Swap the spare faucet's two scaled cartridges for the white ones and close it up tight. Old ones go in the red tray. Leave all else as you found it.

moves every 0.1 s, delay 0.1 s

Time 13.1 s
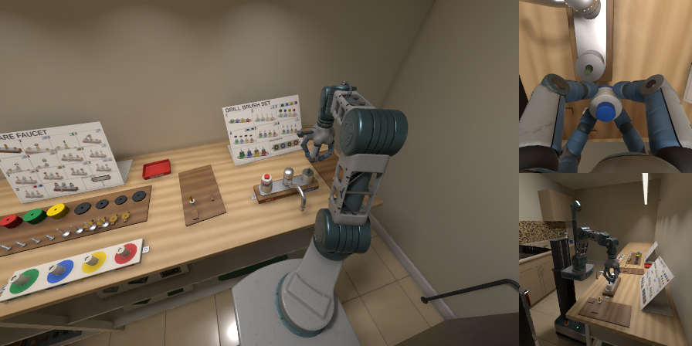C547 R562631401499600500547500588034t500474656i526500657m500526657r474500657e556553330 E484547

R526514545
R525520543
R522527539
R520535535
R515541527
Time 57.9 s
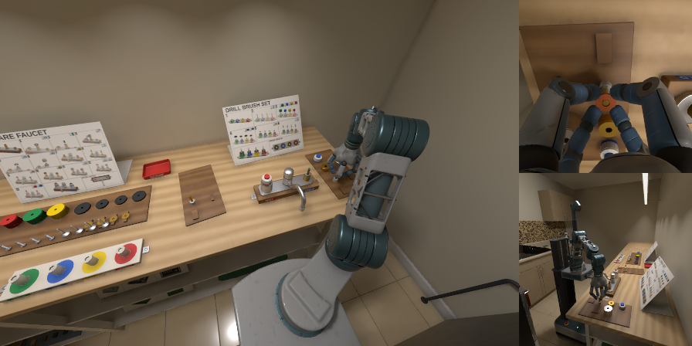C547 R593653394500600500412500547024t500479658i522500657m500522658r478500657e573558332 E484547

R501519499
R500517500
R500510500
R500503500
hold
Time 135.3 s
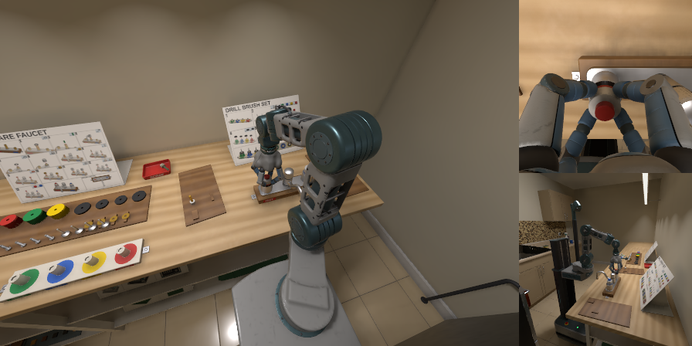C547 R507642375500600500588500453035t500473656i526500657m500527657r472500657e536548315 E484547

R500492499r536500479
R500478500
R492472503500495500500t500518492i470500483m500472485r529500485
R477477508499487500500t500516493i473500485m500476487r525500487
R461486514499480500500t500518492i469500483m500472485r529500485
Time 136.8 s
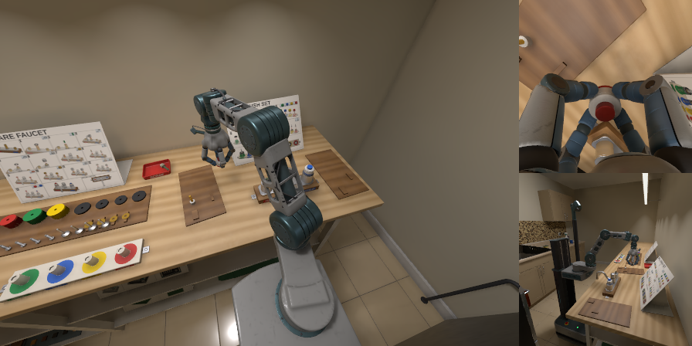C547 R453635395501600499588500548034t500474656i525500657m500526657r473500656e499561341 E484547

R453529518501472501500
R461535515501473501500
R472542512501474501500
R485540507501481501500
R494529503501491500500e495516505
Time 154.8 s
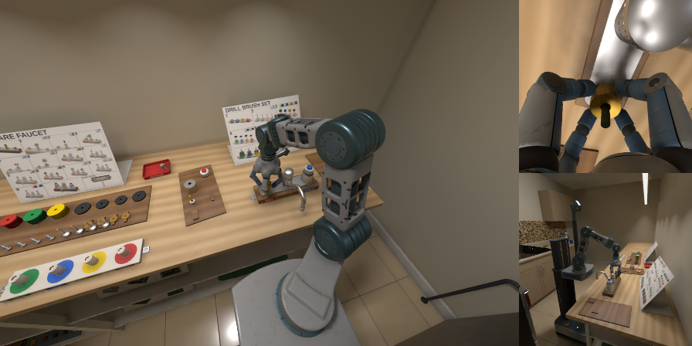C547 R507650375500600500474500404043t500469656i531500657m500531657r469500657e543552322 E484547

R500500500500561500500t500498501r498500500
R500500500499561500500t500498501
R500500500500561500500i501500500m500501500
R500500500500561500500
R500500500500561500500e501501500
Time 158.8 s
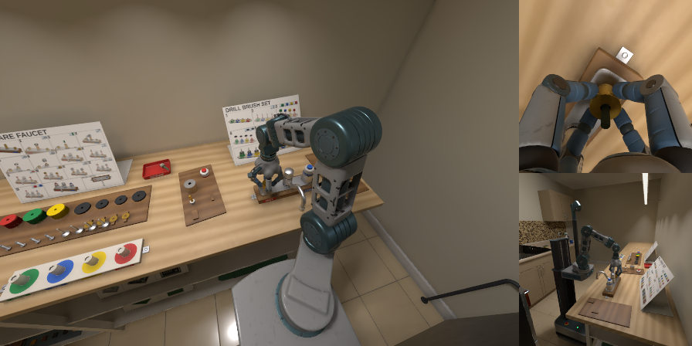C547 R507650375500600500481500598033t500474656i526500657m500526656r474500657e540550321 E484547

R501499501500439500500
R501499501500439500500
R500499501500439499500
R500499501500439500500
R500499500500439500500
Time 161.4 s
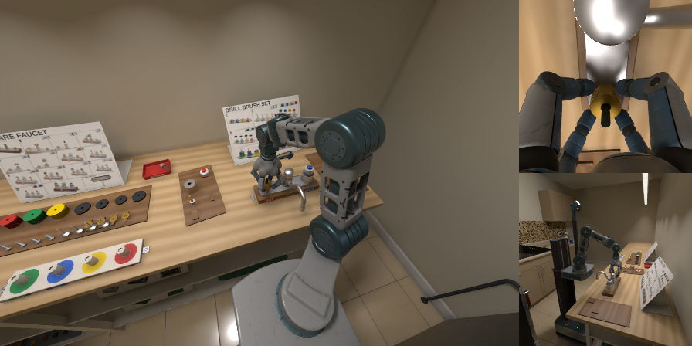C547 R507650375500600500446500416045t500468657i532500657m500532657r467500658e543551322 E484547

R500500499500561500500t500499501
R499500500500561500500
R500501500499561500500i501500500
R501500500500561501500m500501500
R500500500500560500500
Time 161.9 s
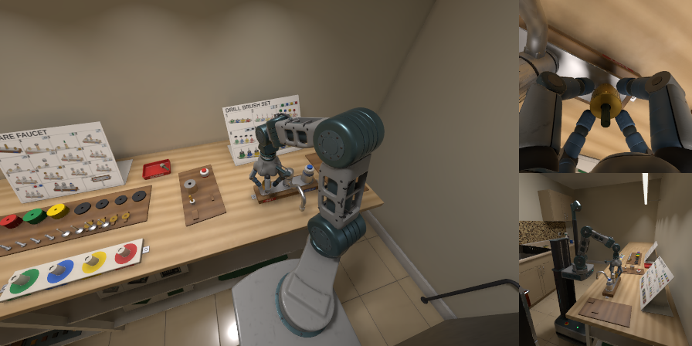C547 R507650375500600500401500511048t500466658i534500657m500533657r466500658e542551322 E484547

R500500500500560500500
R500500500500561500500
R500500500500561500500e500500500
R500500500500561500500
R500500500500560501500
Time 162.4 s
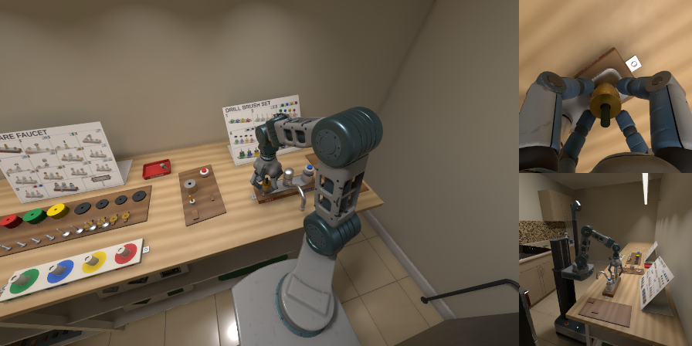C547 R507650375501600500466500594048t500466658i534500657m500534657r466500658e541550321 E484547

R500500500500560501500
R500500500500561500500
R500499500500561500500
R500499500500561500500
R500500500500560500500
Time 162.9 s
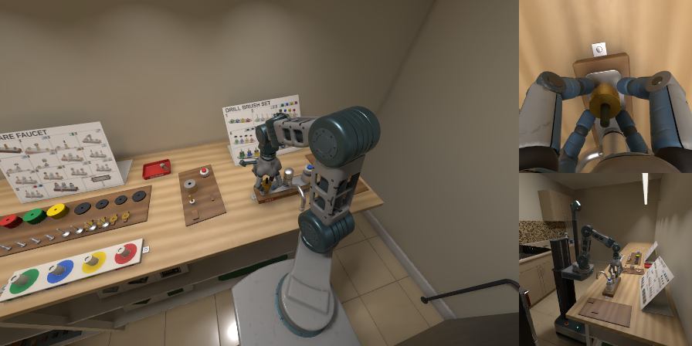C547 R507650375500600500569500572048t500466658i534500657m500534657r466500658e539549321 E484547

R500500500500560500500
R500500500500561500500e497499498
R500500500500548500500
R500500500500524500500
hold
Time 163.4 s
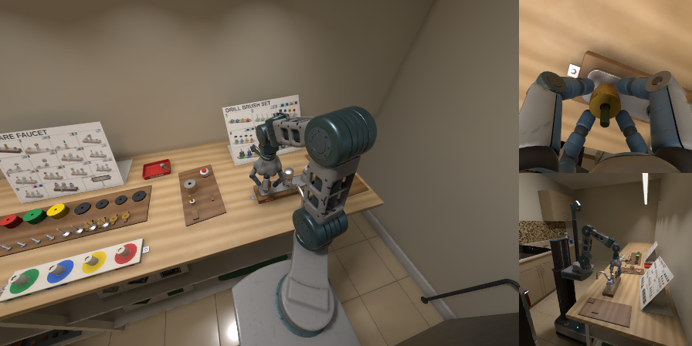C547 R507650375500600500599500484048t500466658i534500657m500534657r466500658e536549320 E484547

hold
hold
R500500500500498500500t500506500i495500500m500496500r505500500
R500500500500497500500
R500500500500496500500t500506499r505500500
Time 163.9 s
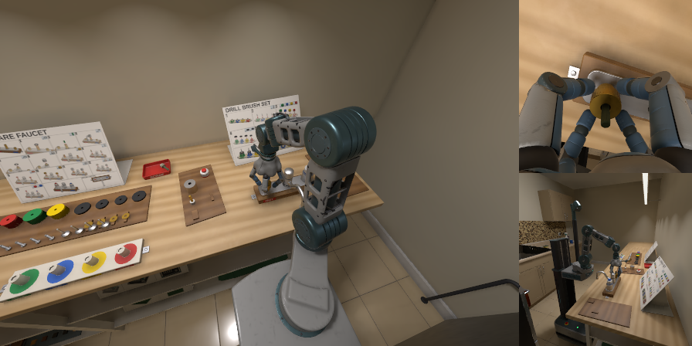C547 R507650375500600500599500484044t500469658i532500657m500533657r468500658e536549320 E484547

R500500500500496500500t500506499i495500500m500496500r505500500
R501500500500497500500t500501500i495500500m500496501r505500500
R501500500500493500500i500500501r500500499
R501500500500473500500t500510496i487500495m500488495r514500494
R500500500500452500500t500519491i474500486m500475487r527500486
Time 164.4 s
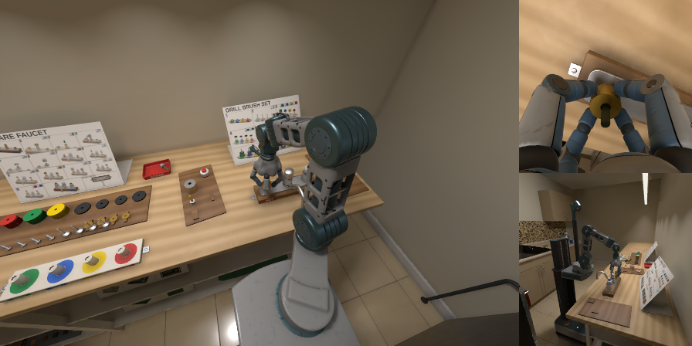C547 R507650375500600500600500496037t500472658i529500658m500528658r472500658e537549320 E484547

R500499500500442500500t500521490i471500484m500474485r529500485
R500498500500440500500t500522488i469500482m500471483r532500482
R500498500500440500500t500524488i466500480m500468481r535500480
R500498500500439500500t500525486i465500478m500467479r536500478
R500498500500439500500
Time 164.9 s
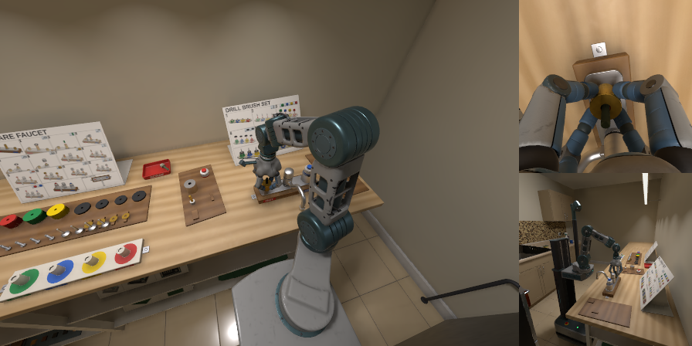C547 R507650375501600500553500585033t500474657i526500657m500526657r474500657e538549321 E484547

R500497500500439501500t500524487
R500497500500440501500
R500497500500440500500
R500497500500439500500
R500497500500439500500
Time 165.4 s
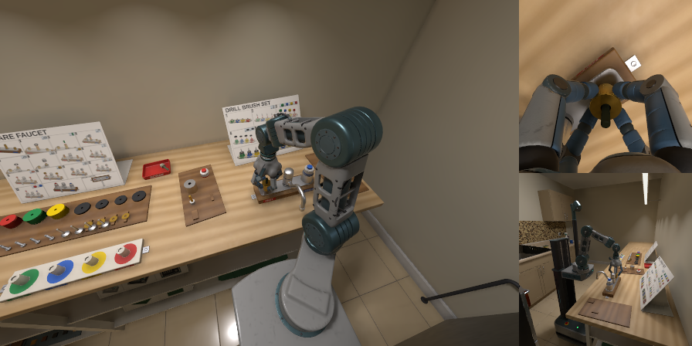C547 R507650375500600500448500585033t500474657i526500657m500526657r474500657e540550321 E484547

R500497500500440500500
R500497500500440500500
R500496500500439500500e506503500
R500496500500439500500
R500496500500440500500i465499478r535499478
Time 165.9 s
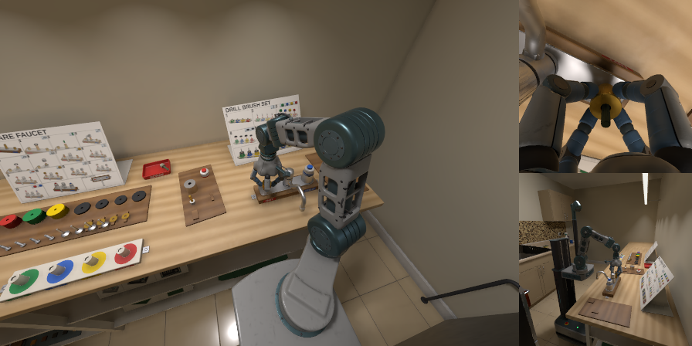C547 R508650375500600500400500491033t500474657i526500657m500526657r474500657e542551321 E484547

R500496500500440500500i465499478r535499478
R500496500500439500500i465499478r535499478
R500496500500439500500i465499478r535499479
R500496500500440500500i465498478r535498479
R500496500501444500500i465498478r535498479
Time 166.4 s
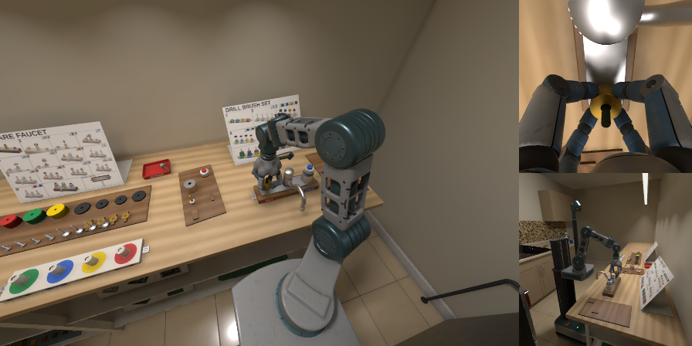C547 R507650375500600499463500407033t500474657i526500657m500526657r474500657e543551322 E484547

R500496500501464500500i465498478r535498479
R500496500500486500500i465498478r535498479
Ri465498478r535498479
Ri465498478r535498479
Rt500519491i472498485m500474486r528498486
R500496500500502500500t500506497i490499496m500491496r510499496
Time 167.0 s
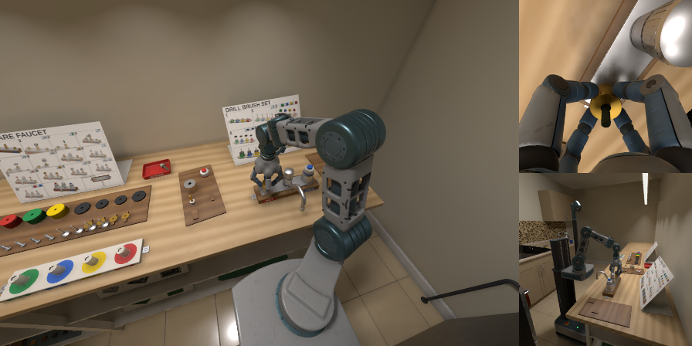C547 R507650375500600500505500400033t500474657i526500657m500526657r474500657e543552322 E484547

R500496500500503500500t500499500i501500500m500501500r499500500
R500496500500504500500t500497500i503500500m500503500r497500500
R500497500501508500500t500495500i505500500m500504500r495500500
R500500499500527500500t500494500i506500500m500505500r494500500
R500502499500547500500m500505500
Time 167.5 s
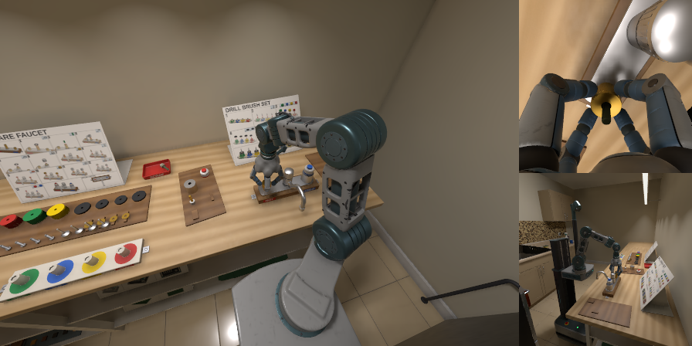C547 R507649375500600500498500400040t500471657i530500657m500530657r471500657e543551321 E484547

R501502499499558499500i502500500m500502500
R501502499499561500500r499500500
R500501500500561500500
R500501500500561500500e500501501
R500501500500561500500
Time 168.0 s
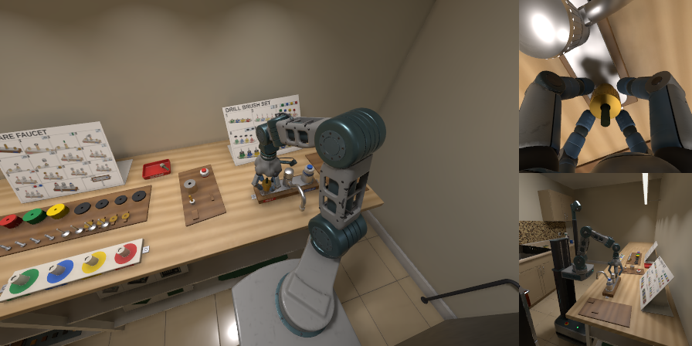C547 R507649375500600500415500447048t500466657i534500658m500534657r466500657e542551321 E484547

R501500500500560500500
R500499500500560500500
R499500500500561500500
R500500500500561500500
R500500500500560501500
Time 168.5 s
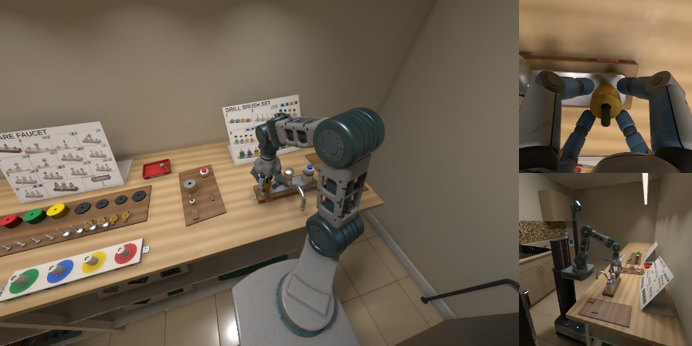C547 R508650375501600500415500553048t500466657i534500658m500534657r466500657e541550321 E484547

R500500500500560501500
R500500500500561500500e499500501
R500500500500561500500
R501500500500561500500
R500500500500561501500
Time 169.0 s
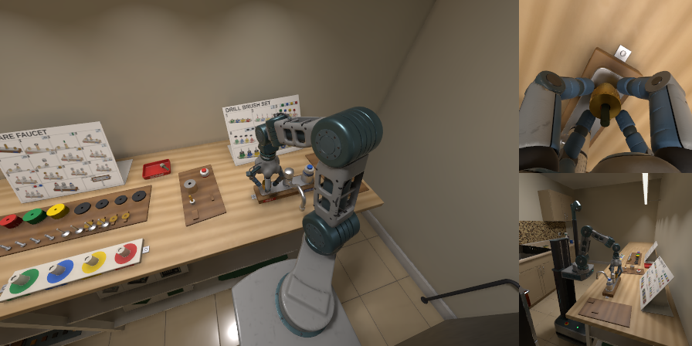C547 R507650375501600500509500600048t500466657i534500658m500534657r466500657e540550321 E484547

R499500500500560501500
R500499500500560500500
R500499500500561500500
R500500500500561500500
R500500499500556500500e497499499
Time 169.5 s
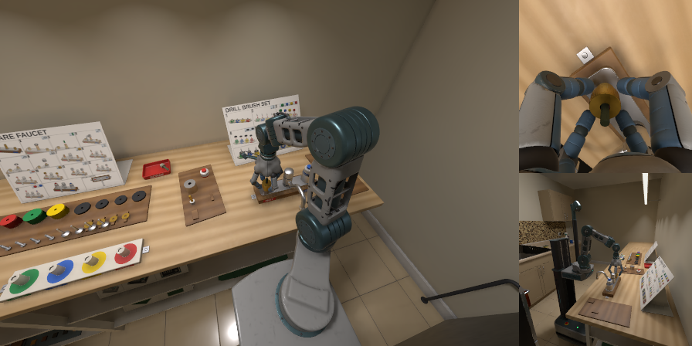C547 R507650375500600500593500536048t500466657i534500658m500534657r466500657e538549320 E484547

R500500500500536500500
R500500500500514500500
R500500500
hold
Rt500504500i495500500m500496500r505500500
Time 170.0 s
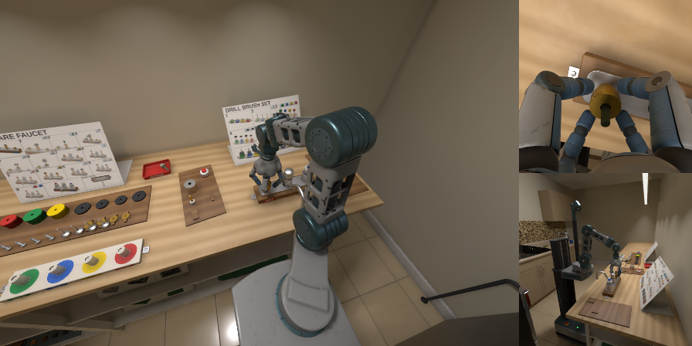C547 R507650375500600500598500482048t500466657i534500658m500534657r466500657e537549320 E484547

R500500500500498500500
R500500500500497500500i495500500m500496500r505500500
R500500500500496500500t500504500i495500500m500496500r505500500
R500500500500496500500i495500500m500496500r505500500
R500500500500496500500t500501501i499500500m500496501r501500500
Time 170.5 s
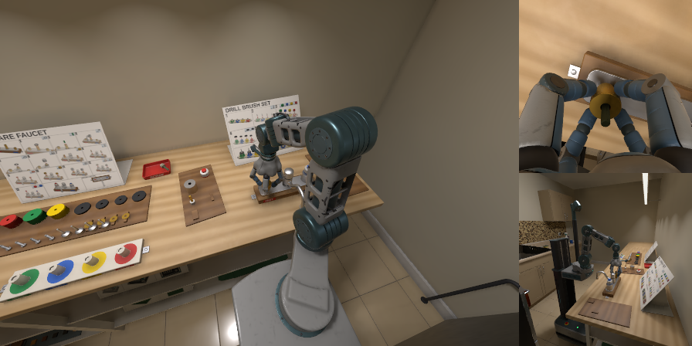C547 R507650375500600500599500487039t500471657i529500658m500529657r471500658e537549320 E484547

R500500500500493500500t500504498i491500496m500493497r509500496
R500500500500474500500t500514493i476500488m500478489r523500488
R500499500500453500500t500523488i464500479m500466480r535500480
R500499500500442500500t500523488i462500477m500465478r537500478
R500498500500439500500i463500477r536500478
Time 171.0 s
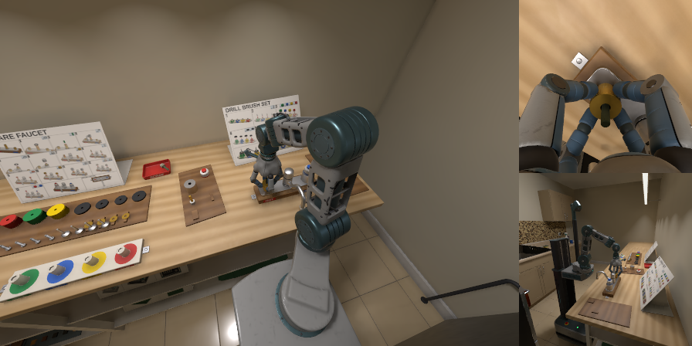C547 R507650375500600500594500534034t500474656i526500657m500526657r474500657e538549320 E484547

R500498500500439500500
R500498500500439500500
R500498500500440500500m500466479
R500497500500440500500
R500497500499439500500
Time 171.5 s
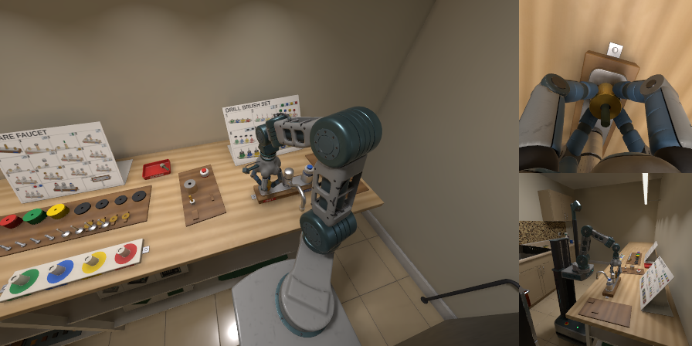C547 R507650375500600500512500599033t500474656i526500657m500526657r474500657e540550321 E484547

R500497500500439500500
R500497500500440500500
R500497500500440500500
R500497500500439500500
R500497500500439500500
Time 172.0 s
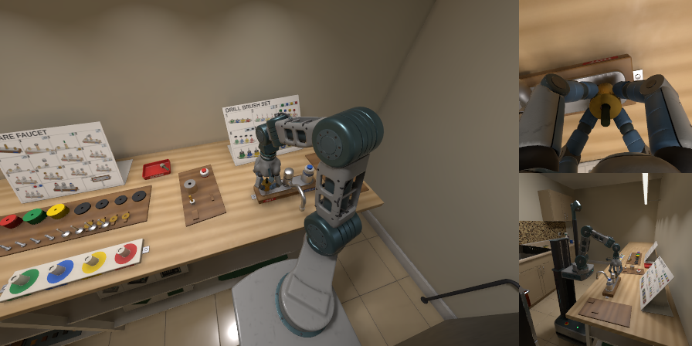C547 R507650375500600500416500555033t500474656i526500657m500526657r474500657e541550321 E484547

R500497500500440500500e505503500
R500496500500440500500
R500496500501440500500
R500496500501439500500
R500496500500439500500
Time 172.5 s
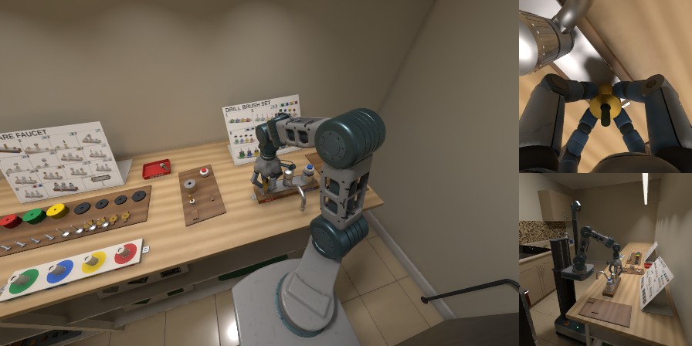C547 R507650375500600500413500450033t500474656i526500657m500526657r474500657e543551321 E484547

R500496500500440500500
R500496500501440500500
R501496500501443500500
R501499499500464500500
R500501500500486500500
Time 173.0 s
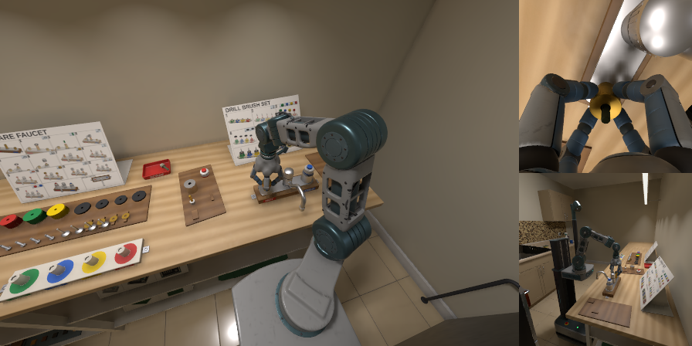C547 R507648375500600500500500400033t500474656i526500657m500526657r474500657e543551321 E484547

R500500500500498500500
hold
R500498500
R500488499
R500476499
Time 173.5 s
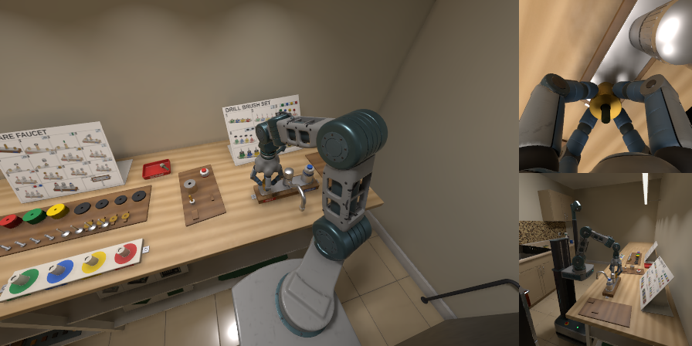C547 R507648375500600500505500400033t500474656i526500657m500526657r474500657e543551321 E484547

R500468500
R498466501
R486472502500502500500
R473481504500505500500
R460489507500508499500
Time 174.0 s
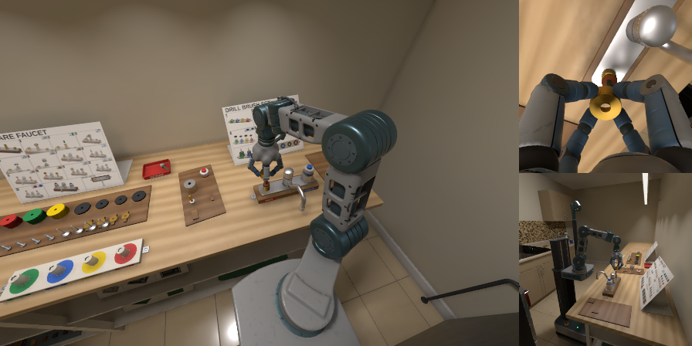C547 R504633376499600501503501400033t500474656i526500657m500526657r474500657e545550318 E484547

R452494508499509499500
R449499508500510500500
R448502509500510500500
R449504509500510500500
R449506508500509501500e464513521
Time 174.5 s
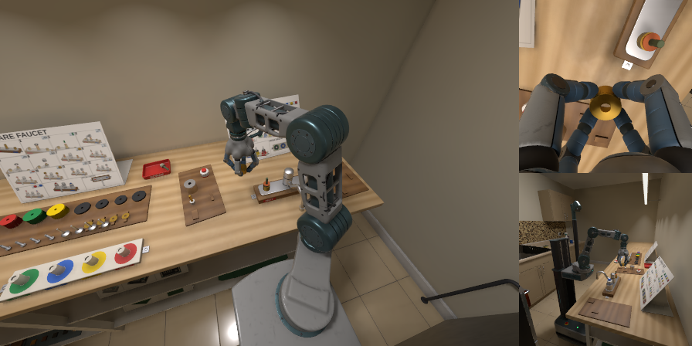C547 R478631380501600500485500401033t500474656i526500657m500526657r474500657e529552327 E484547

R450509508501509501500e464515519
R451512508501509501500
R451517508501509500500
R453521508500510500500
R457526507500510501500
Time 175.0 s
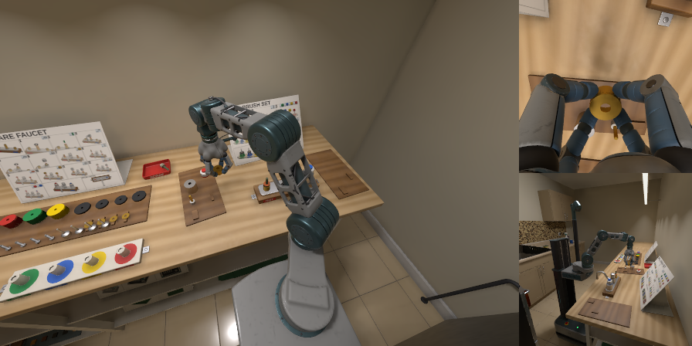C547 R452638384501600500469500405033t500474656i526500657m500526657r474500657e508560337 E484547

R462532506501509501500
R473538505501509501500
R483539503501508501500i463499477m501465478r535499478
R494532502501505501500
R499523501
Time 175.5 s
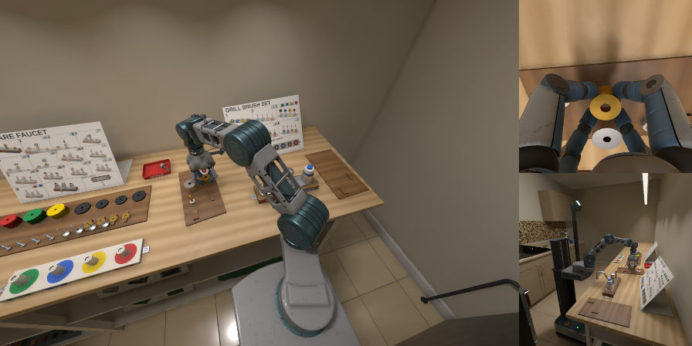C547 R437656386500600500454500411033t500474656i526500657m500526657r474500657e492570343 E484547

R501517500
R501514500
R500509500500500500500
R500503500
hold
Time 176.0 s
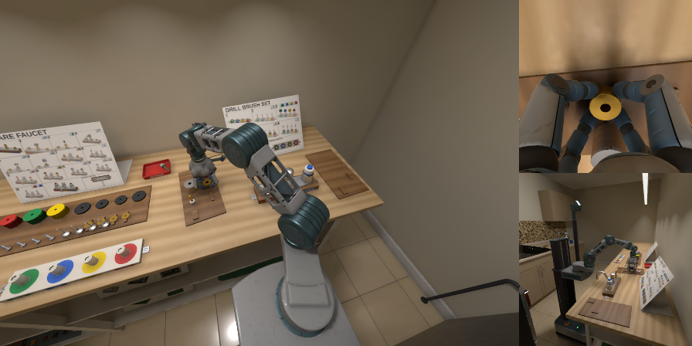C547 R437663387500600500453500412033t500474656i526500657m500526657r474500657e490573344 E484547

hold
R500500500500501500500t500511495i480499491m500481491r519499491
R500500500500503500500t500501500i501500500m500501500r501500500
R500500500500504500500t500498500i502500500m500502500r498500500
R500500500500503500500t500496500i504500500m500504500r496500500
R500497500500502500500
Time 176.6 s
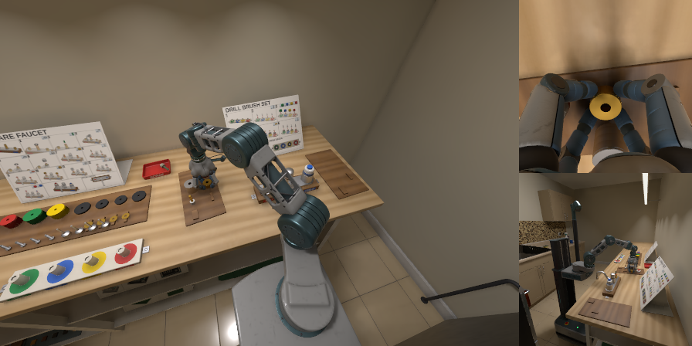C547 R437663387500600500450500413037t500472657i529500658m500528657r472500657e490573344 E484547

R501492500500500500500
R501485500500497500500t500499500i503500500m500503500r497500500
R501478500500495500500t500498501r497500500
R507466499t500498501
R515458497t500498501m500502500
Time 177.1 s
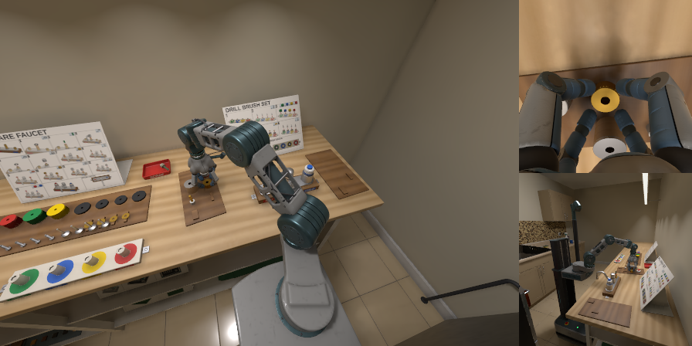C547 R437657387500600500452500412045t500468656i532500657m500532657r468500657e491571343 E484547

R527458495i501500500
R536464494r499500500
R544472493t500499500
R548478492
R550483492
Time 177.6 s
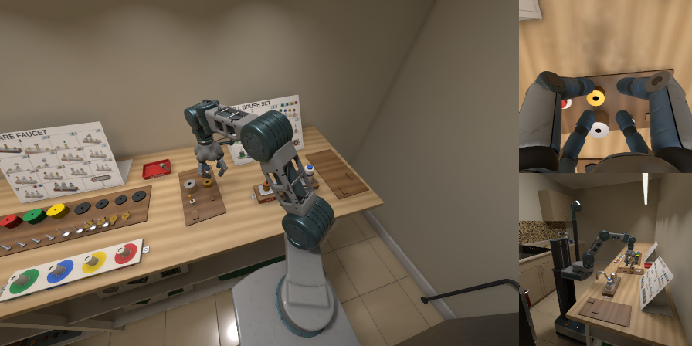C547 R452638384500600501453500412048t500466657i534500657m500534657r466500657e506560337 E484547

R551487492
R552490491e542490483
R553493491
R553496491
R552498491
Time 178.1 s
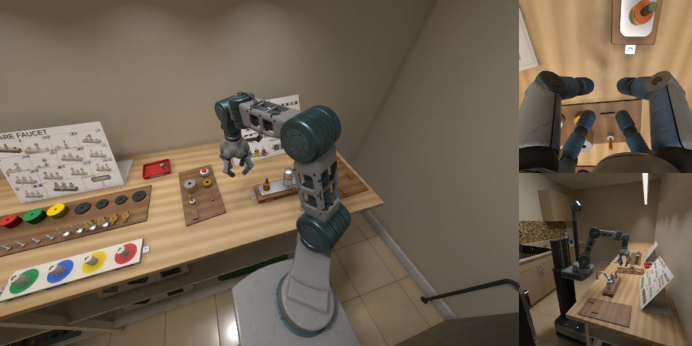C547 R479631380500600501453500412049t500466657i534500657m500534657r466500657e528553328 E484547

R552502491
R550505492
R538509494
R524511496
R511508498
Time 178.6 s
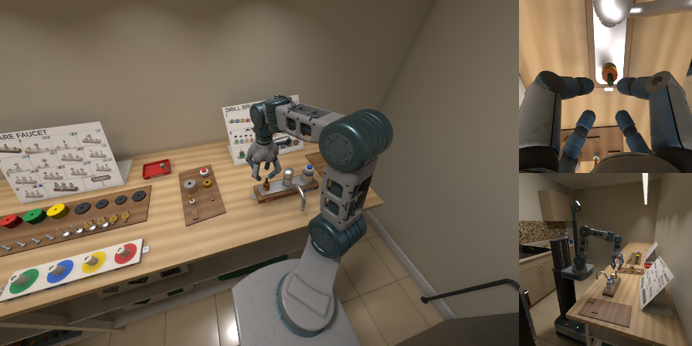C547 R504633376499600500453500412049t500466657i534500657m500534657r466500657e544550318 E484547

hold
hold
hold
hold
R501514500t500504500i496500500m500496500r504500500
